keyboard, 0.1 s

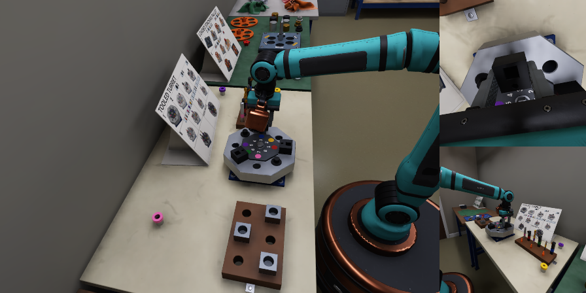R 115 643 788, 0 100 0, 97 0 -23, 44. Camera 1573, -5 69 72, 100 7 0

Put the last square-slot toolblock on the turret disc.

> f2 w1 x12
